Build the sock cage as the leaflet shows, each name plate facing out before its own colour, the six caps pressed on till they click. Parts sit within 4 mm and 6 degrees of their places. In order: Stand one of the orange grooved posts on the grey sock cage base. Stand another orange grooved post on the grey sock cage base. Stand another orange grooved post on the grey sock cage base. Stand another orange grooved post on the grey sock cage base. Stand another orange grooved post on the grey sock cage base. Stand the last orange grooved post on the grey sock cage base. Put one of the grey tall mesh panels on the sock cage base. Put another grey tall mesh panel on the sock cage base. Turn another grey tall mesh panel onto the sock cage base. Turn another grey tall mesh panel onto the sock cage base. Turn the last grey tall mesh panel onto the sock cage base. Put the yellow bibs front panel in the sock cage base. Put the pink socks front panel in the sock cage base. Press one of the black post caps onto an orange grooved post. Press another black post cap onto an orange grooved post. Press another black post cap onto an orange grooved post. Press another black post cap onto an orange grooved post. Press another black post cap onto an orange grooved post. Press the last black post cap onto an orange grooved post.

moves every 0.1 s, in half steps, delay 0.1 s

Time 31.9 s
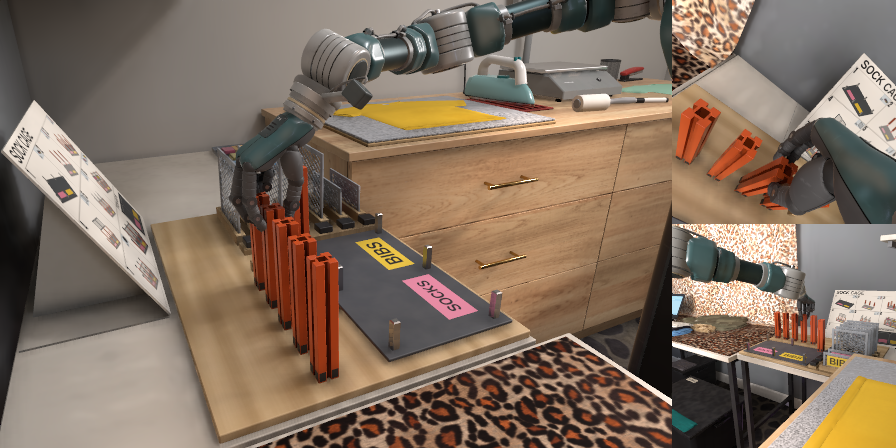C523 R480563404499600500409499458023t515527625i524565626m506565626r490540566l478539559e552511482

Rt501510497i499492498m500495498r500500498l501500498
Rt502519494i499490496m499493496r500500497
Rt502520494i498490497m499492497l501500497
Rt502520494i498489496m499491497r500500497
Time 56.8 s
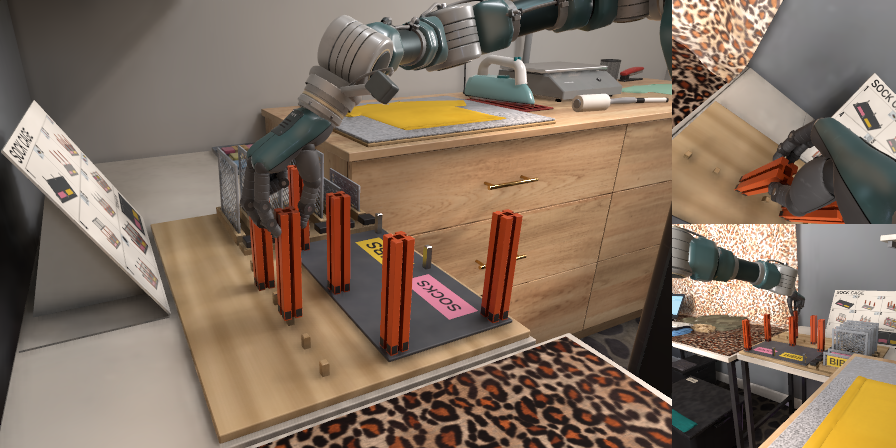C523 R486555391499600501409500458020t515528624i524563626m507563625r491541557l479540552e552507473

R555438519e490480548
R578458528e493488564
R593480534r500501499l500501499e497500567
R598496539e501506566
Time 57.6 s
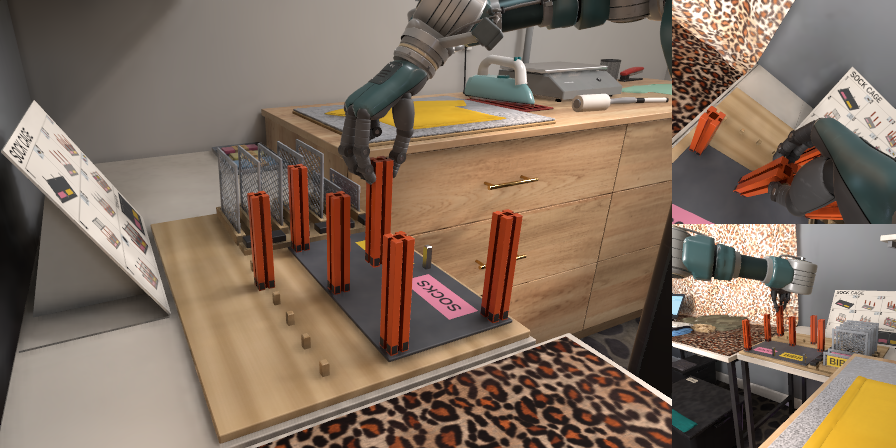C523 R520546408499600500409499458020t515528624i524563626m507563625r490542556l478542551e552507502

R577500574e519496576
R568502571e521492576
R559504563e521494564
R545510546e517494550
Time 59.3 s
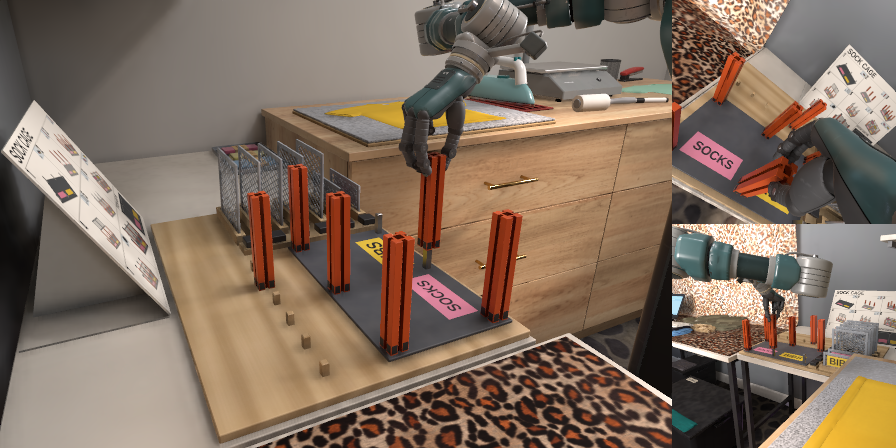C523 R539552427500600500410499457020t515528624i524563626m507563625r490542556l478542551e558507522

R502510500
R502510500
R504510499
R504510497
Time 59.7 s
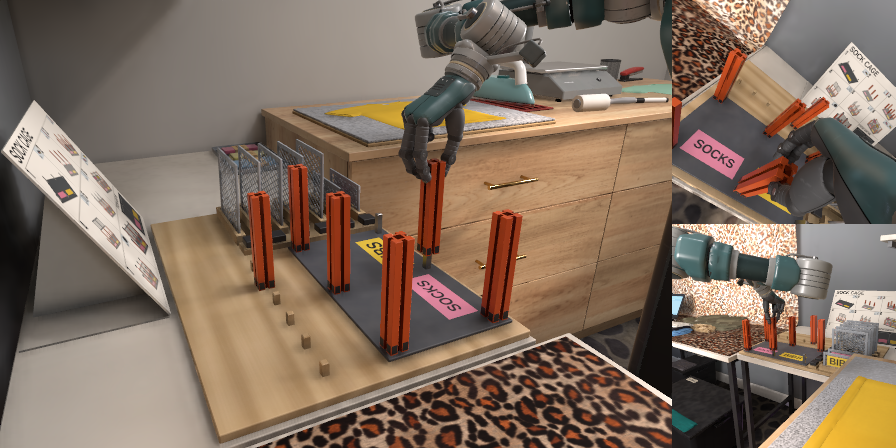C523 R539554428500600500410499457020t515528624i524563626m507563625r490542556l478542551e559508522

R502510498
R502510500
R504510499
R504510499
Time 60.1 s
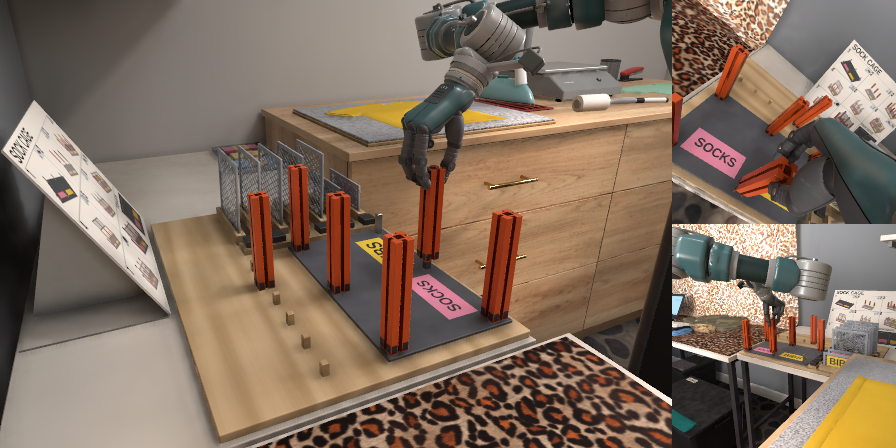C523 R539557427500600500410500457020t515528624i524563626m507563625r490542556l478542551e559509522

R502510500
R502510500
R504508499
R504508497
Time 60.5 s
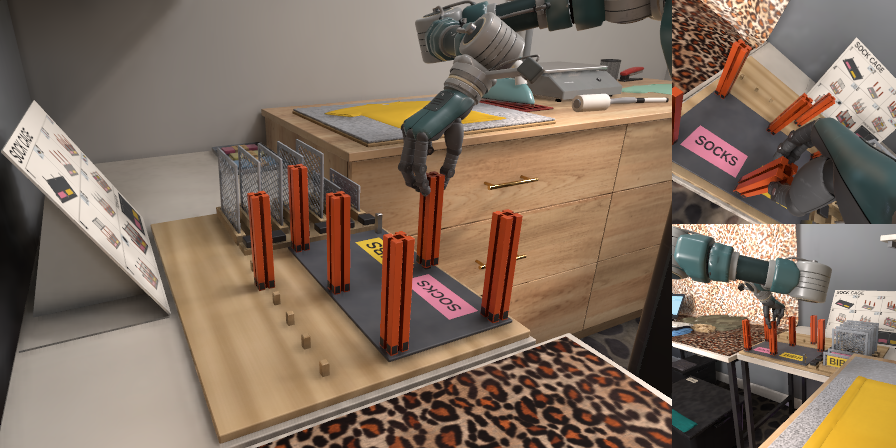C523 R539560427500600500410500457020t515528624i524563626m507563625r490542556l478542551e559510522

R502510498
R502506500
hold
hold
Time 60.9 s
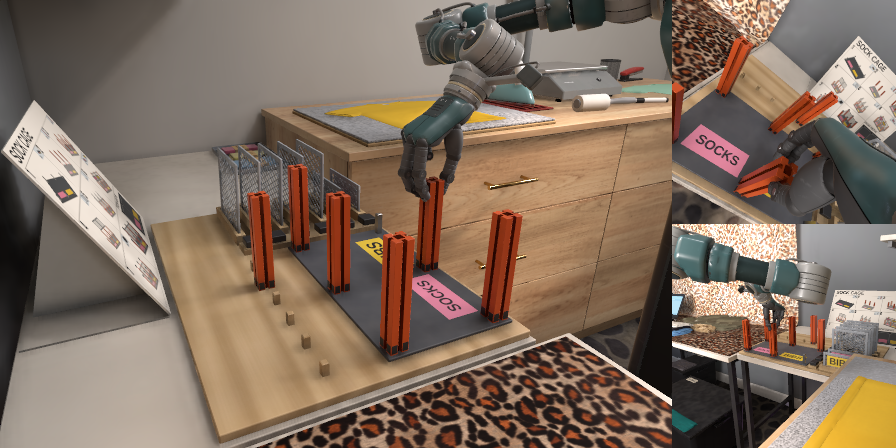C523 R539561427499600500410499457020t515528624i524563626m507563625r490542556l478542551e559510522

Rt503517495i498490497m499492497r500501500
Rt501508498i499496499m499496499
R502498500t500499500i500501500m500501500r500499500
R502494500r500499500
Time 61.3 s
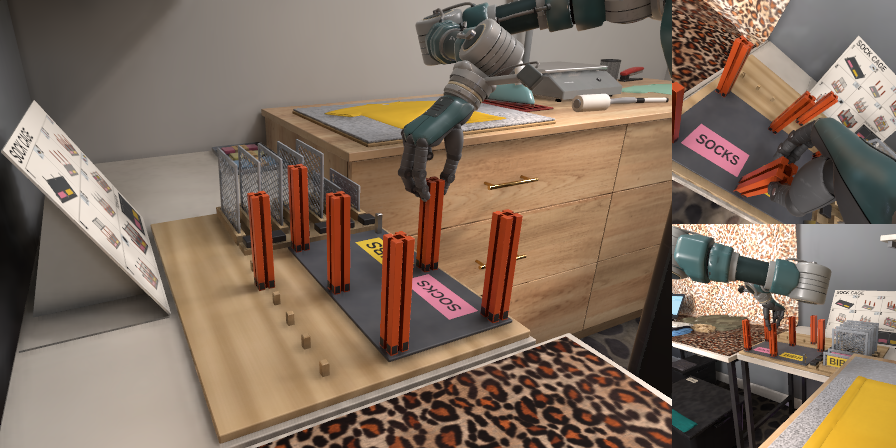C523 R539561427500600500410500457022t515527624i524564626m506564625r490543556l478542551e559510522

R502480500t500499500i500502500m501502500
R500462498t500499500i500502500m500502500
R483444494t500497500i500504500m500504500
R461438493t500491500i500510500m500509500r500498503l500498504
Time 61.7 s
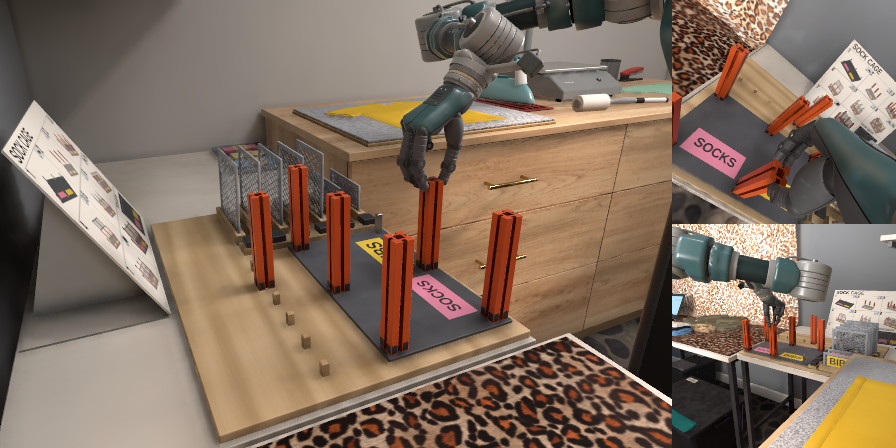C523 R537554427499600500410499457027t515525624i524567626m507567625r490542556l478542551e559508522

R430458487t500486500i500514500m500514500r500499506l500499503
R407484485t500490500r500499505l501498505e489488479
R397498484l500499502e488494473
R397498484500502502500r500500502l500500502e488498469
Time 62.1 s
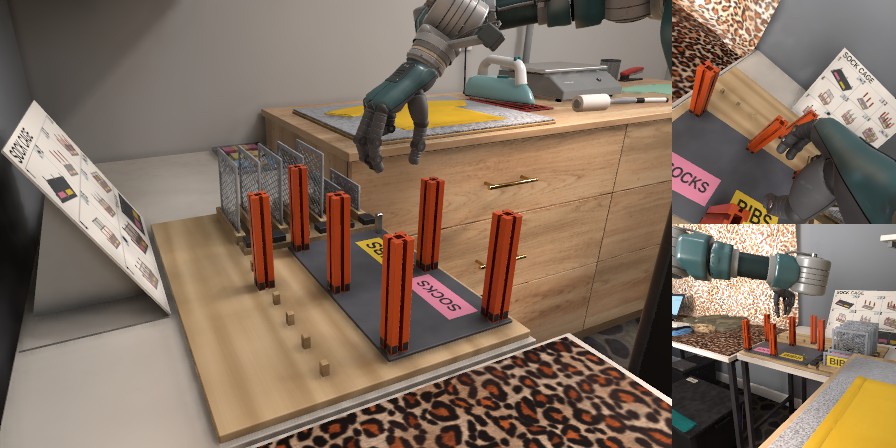C523 R518548424500600500410500457053t515513624i524580626m507580625r490540561l478540555e556505517

R397500484i499501500m499501500r500500502l500500502e487502461
R397498484r500500502e486500456
R397498484r500500502e485498448
R397500484r500500502l500500502e483496438
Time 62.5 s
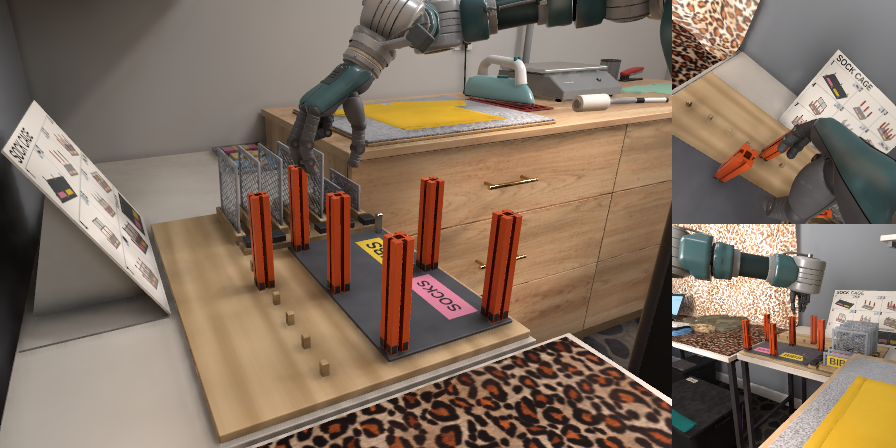C523 R495548421500600500410500457054t515512624i523581626m506581625r490540564l478540557e553505507

R401502483r500500502
R411506486500502502500
R438514490l501499501
R467522494
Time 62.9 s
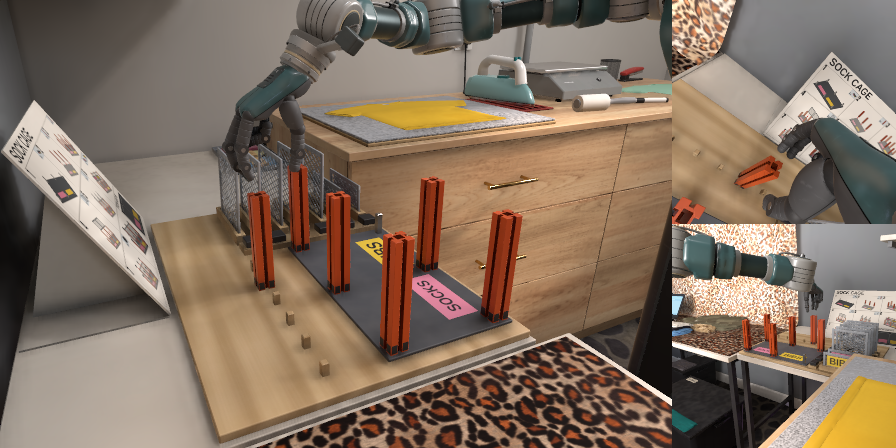C523 R476550418500600500409500458054t515512624i523581626m506581625r490540566l478540559e550504493

R488516500
hold
hold
hold
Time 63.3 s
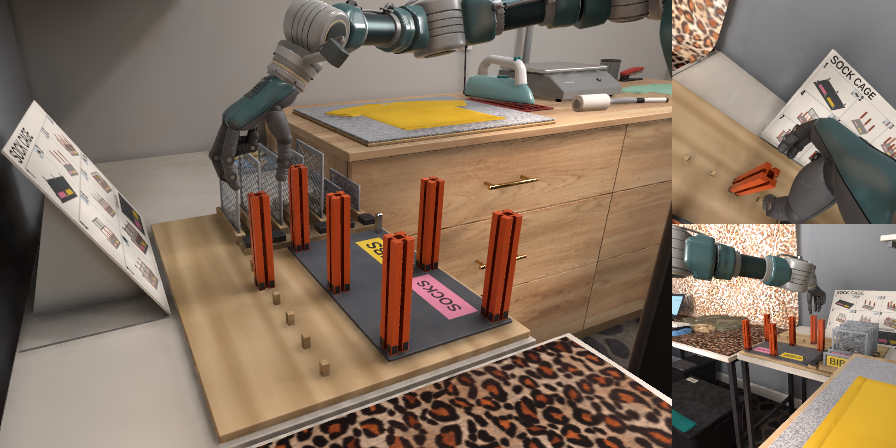C523 R474552418499600500409500458054t515512624i523581626m506581625r490540566l479539560e551505492

R504508497t500506500i500495500m500494500
R504520497t500511500i500489500m500489500
R504536497t500512500i500488500m500488500
R504546499t500511500i500487500m500488500
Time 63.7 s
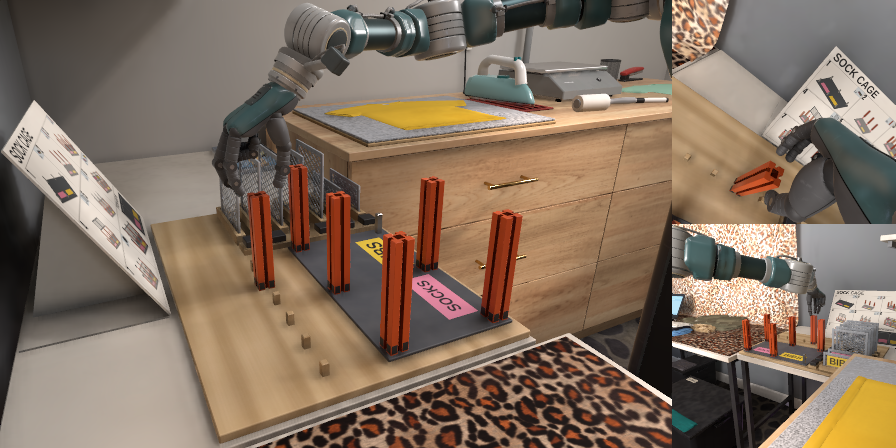C523 R474557417499600500409500458035t515521624i523572626m506571626r490540566l479539560e551507491

R504542499t500510500i500493500m500489500
R502526500t500508500i500493500m500494500
R504512497t500501499i500496499m500499499
Rt501508497i499493498m500496497r500500498l500500498
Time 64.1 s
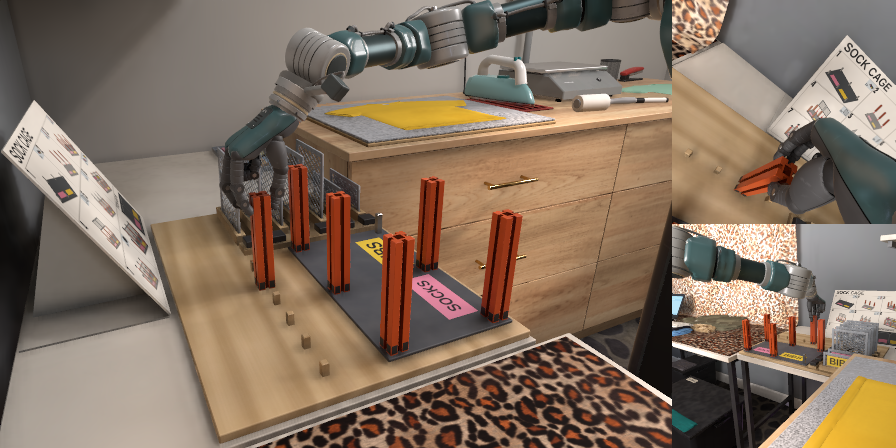C523 R474562417499600500409499458023t515527625i524564626m506564626r490540566l479539560e552510490

R504504499500500500500t502516494i499491496m500492496r500500497
Rt502520494i499491497m500492497l501500497
R504502501i499490497m500492497r500500497
Rr500500497l501501497
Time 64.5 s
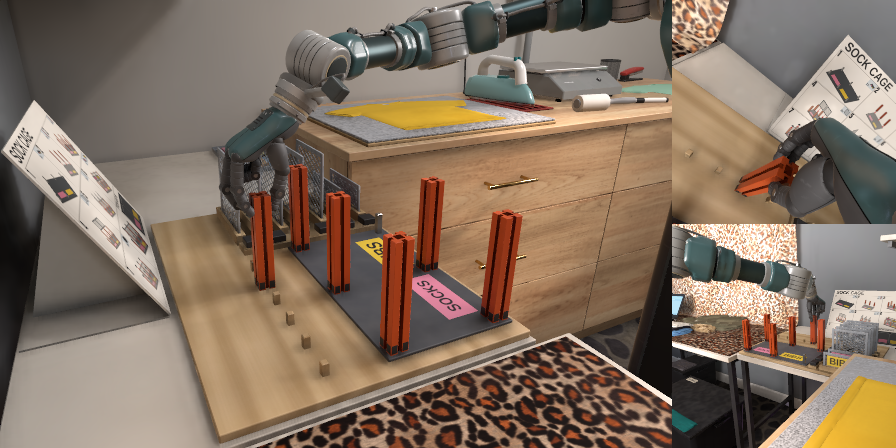C523 R474563417499600500409499458020t515528624i524563625m506564625r490540563l479539557e552510490

hold
Rr500500497l500500498
R504500499l500500498
R504486499r500501497l500500498
R504470499
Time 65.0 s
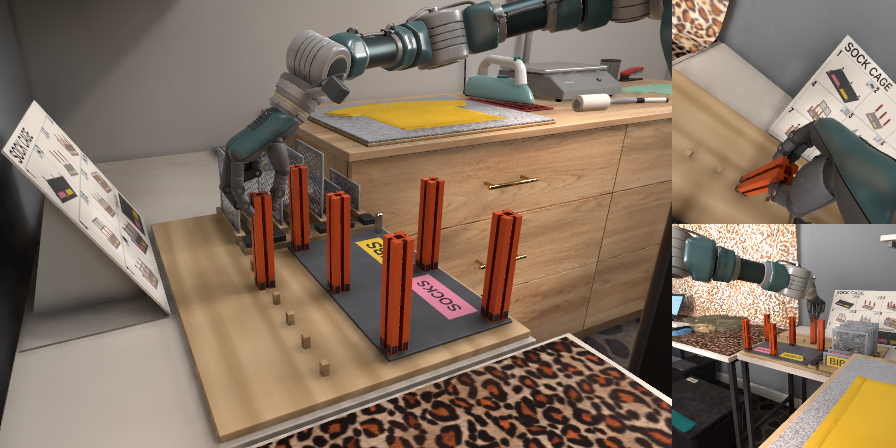C523 R474563417499600500409499458021t515528624i524563625m507564624r491540559l479540553e552510490

R504446501t503519494r499501498l500501499e495474507
R513430504e494466515
R537432521
R566448537r500501499l500501499
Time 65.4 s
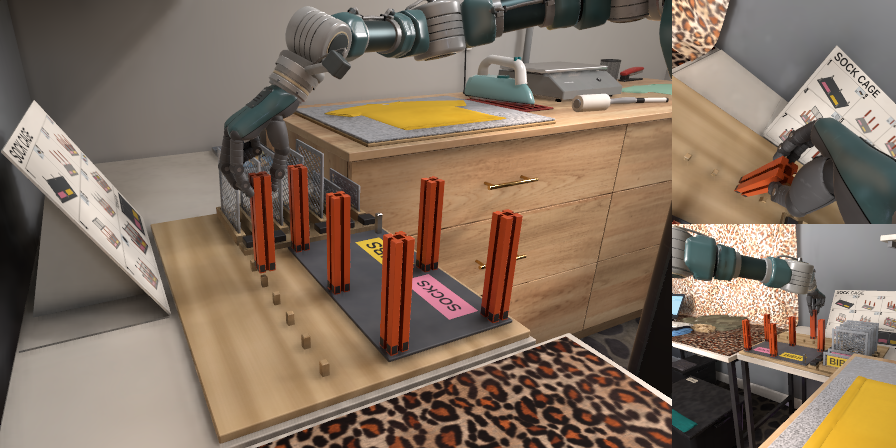C523 R475551418499600500409499458020t515528624i524563625m507564625r490541557l479541552e551504496

R584472551
R590490554
R589500558
R586502565
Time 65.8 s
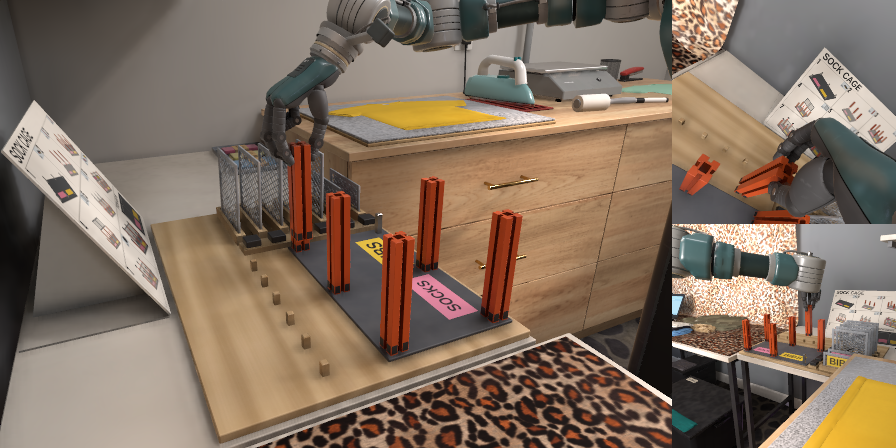C523 R493546429498600500409498458020t515528624i524563625m507564625r490542556l478541551e555504516

R579500574e539484590
R574500581
R570500583
R564500584
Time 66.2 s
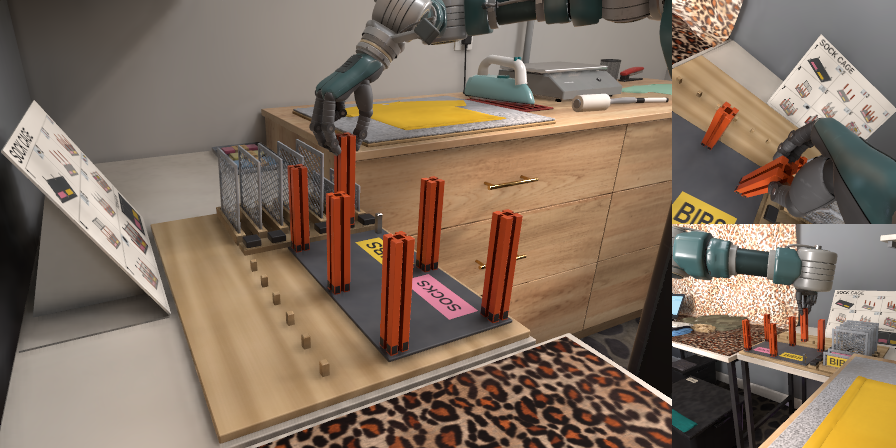C523 R509547446498600500409499458020t515528624i524563625m507564625r490542556l478541551e565500536

R555500577
R547506566
R535512546
R522516527
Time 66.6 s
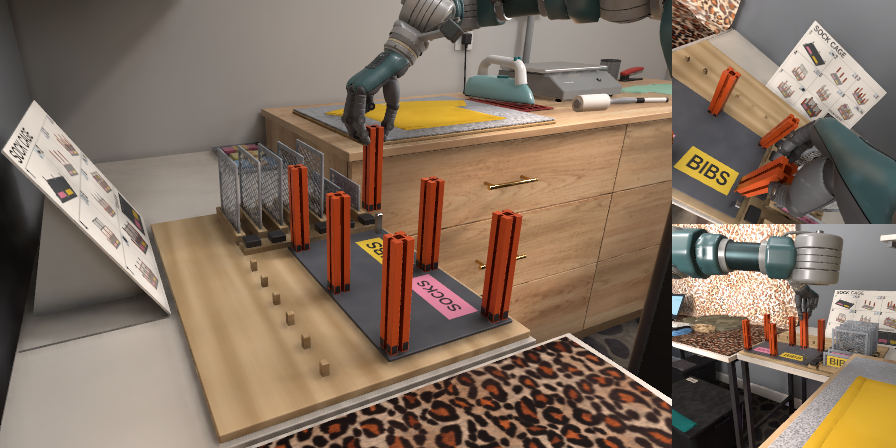C523 R520548462499600500409499458020t515528624i524563625m507564625r490542556l478541551e576495549

R512512511
hold
R504498499
hold
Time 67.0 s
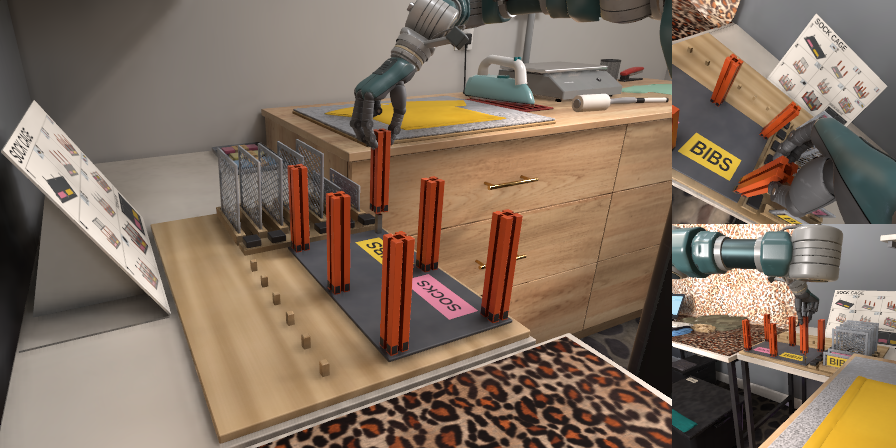C523 R522550464499600500409499458020t515528624i524563625m507564625r490542556l478541551e578494551

hold
R502500500
R500504500498500498500
R502506500
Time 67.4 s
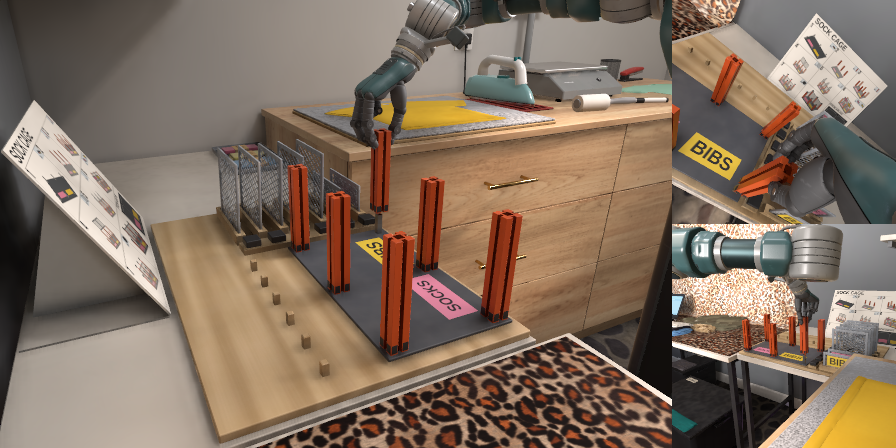C523 R522550464499600500409499458020t515528624i524563625m507564625r490542556l478541551e578494551

R502508500
R504510499
R504510499
R504508499
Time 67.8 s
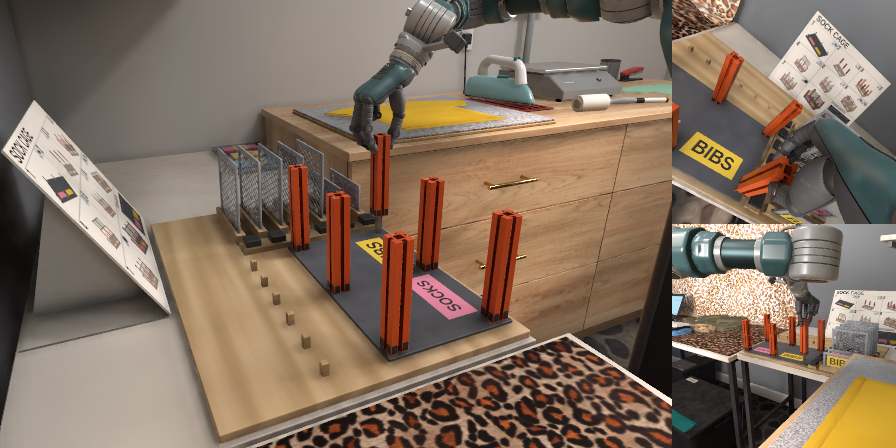C523 R522553464500600499409500458020t515528624i524563625m507564625r490542556l478541551e578495551

R502508500
R502510498t504518495i498489497r500501500
R502510498
R504510499
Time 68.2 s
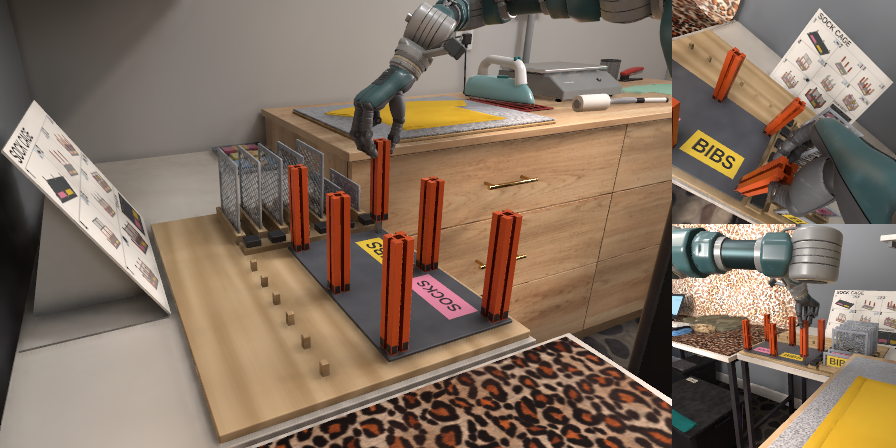C523 R522555464500600499409500458020t516528624i524563626m507563625r490542556l478541551e578495550

R504510499
R502510500
R502510500
R502510500t501519494i498489496m499493498
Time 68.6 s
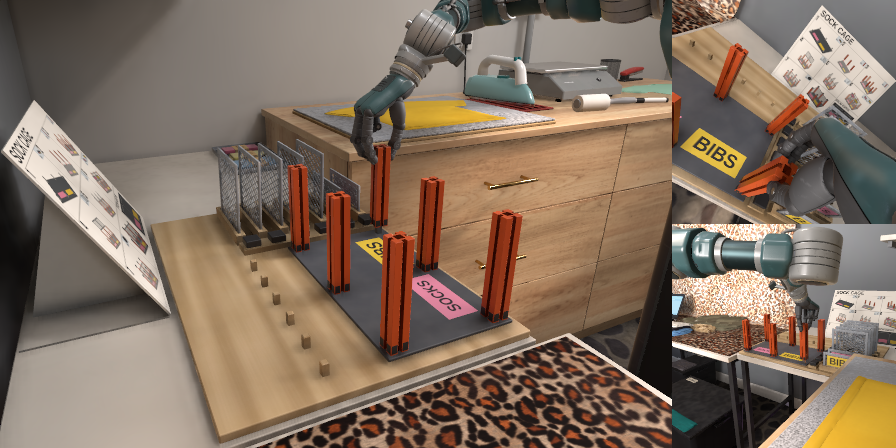C523 R522558464500600499409500458020t517528624i524563626m507563624r490543556l478541551e577496550

R504508499
R504508499
R504510499
R502510500
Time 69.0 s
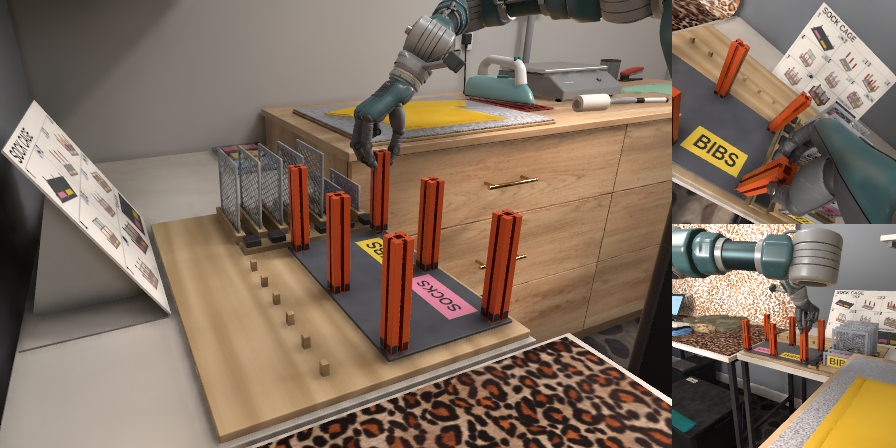C523 R522560464500600499409500458020t516528624i523563625m506563625r490543556l478541551e577497550

R502508500
hold
R504502499
hold
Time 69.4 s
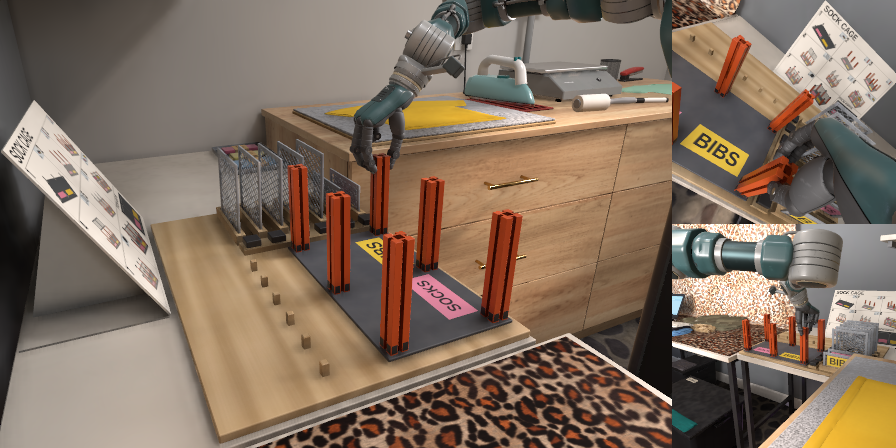C523 R522561464500600499409499458020t516528624i523563625m506563625r490543556l478541551e577497550

hold
R504498499t501513497i499492498m500495499
R504496497t500504499i500498499m500498499
R502494498t500499500i500501500m500501500
R502492498t500499500i500501500
R502480500
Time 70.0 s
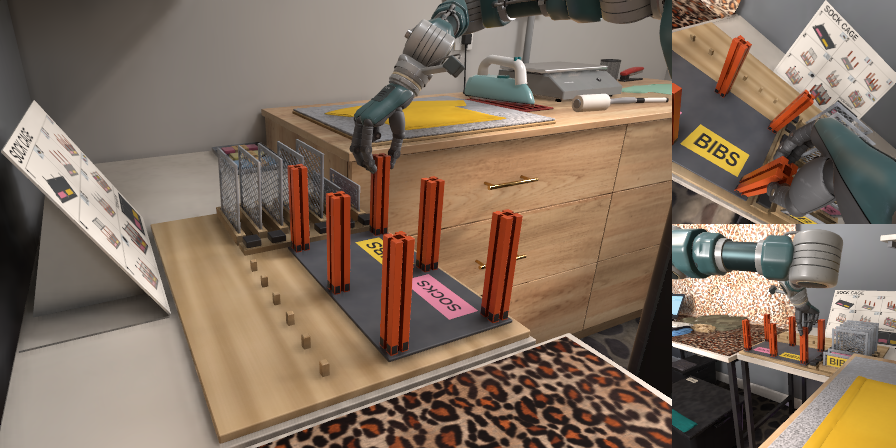C523 R522561464500600499409500458024t516526624i524565626m506565625r490543556l478541551e577497550

R502466502
R493446507
R480436517
R459452536t500501500i500501500m500501500r500499502l500499501
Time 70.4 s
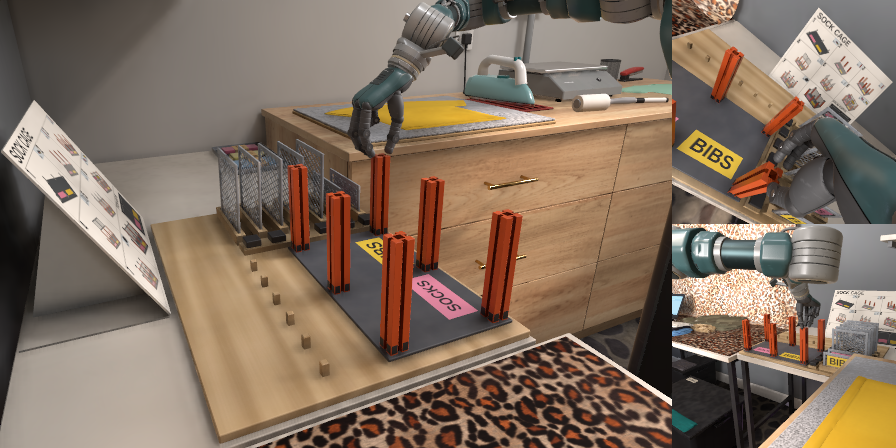C523 R519550466500600499409499458024t516526624i524565626m506564625r490543556l478541551e579494551

R439480555500502502500t499502500m500502500l500499503
R430492564499504504500t499501500r500498506
R430496562r500499504l501499505
R428494562500504502500
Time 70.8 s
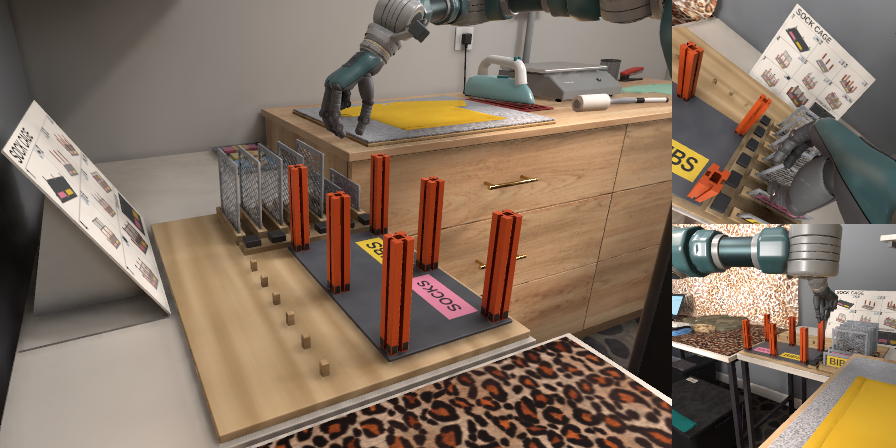C523 R505548479499600498409498460024t515527624i524566626m506566625r490541561l478540555e581493553

R430498560501504504500r500500502l500500503
R437512555l500500502
R448526548500502502500r500500502l500500502
R470532528r500500502
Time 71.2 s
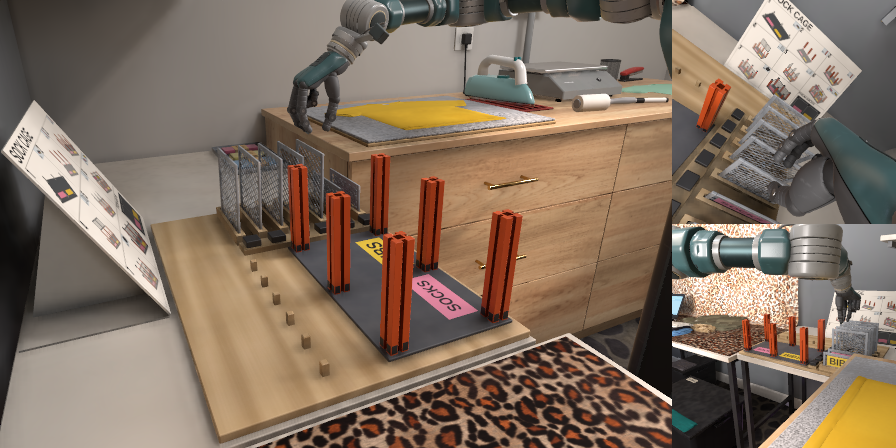C523 R490550491497600498408497462024t515527624i524566626m506566625r490541563l478540558e579494552

R491530509r500500502
R500516502r500500502
R504504499
hold
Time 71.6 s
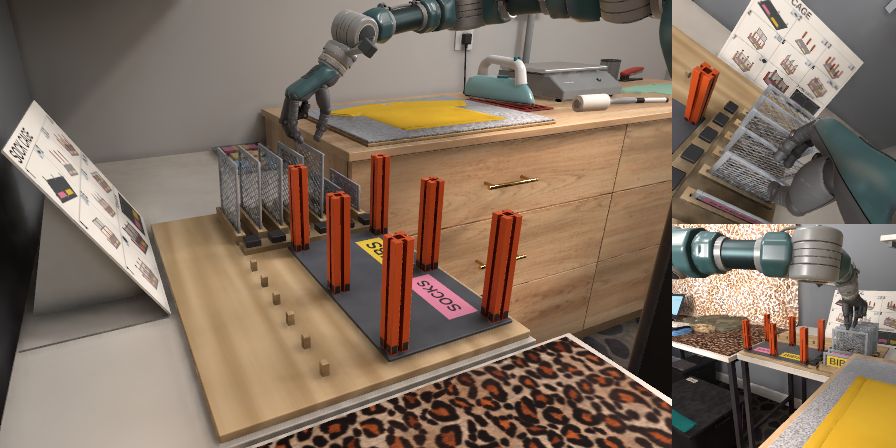C523 R488555492497600499408497462024t515527624i524566626m506566625r490541566l478540559e578495551

hold
R504512497500500502500t500502500i500496500m500497500
R504526497t500504500i500494500m500495500
R504532497t500504500i500494500m500495500e495500497
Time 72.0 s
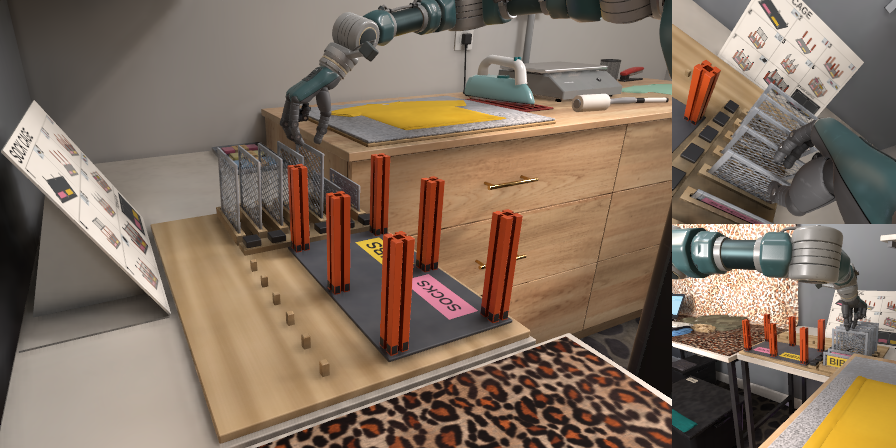C523 R488558492497600499408496462019t515529624i524563626m506564625r490541566l478540559e578496551

R504530497500502502500t500504500i500494500m500495500
R504516497t500504500i500494500m500495500
Ri500494500m500495500
Rt499504500i500493499m500495500
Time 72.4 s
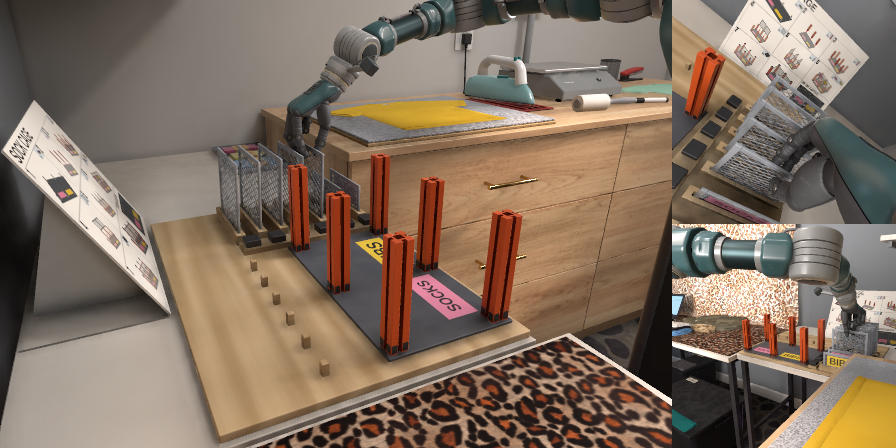C523 R488562492496600499407496463008t516534624i524556626m506558625r490541566l478540559e578495551

R502498500t499504500m500495500
Rt500504500m500495500
Rt501507498i499496499m500497498
Rt503525489i496488494m499490493r500500498l501500498
Rt506539478i494480490m498483488r500500497
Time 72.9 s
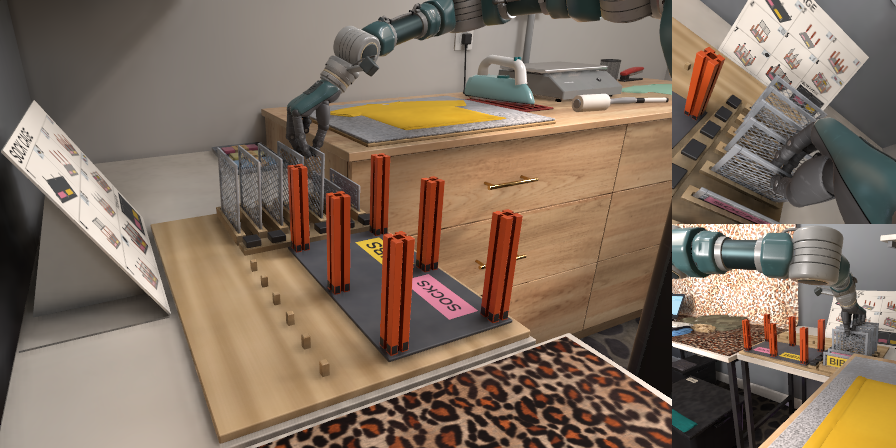C523 R488562492496600499407496463000t515537624i524552625m506553625r490541566l478540559e578495551

R504496499t507542474i494477487m498480487l501500497
R504484501500498500500i494476487m498480487r500500497
R506466501r500500497l500500498
R508446497502500498500l500500498
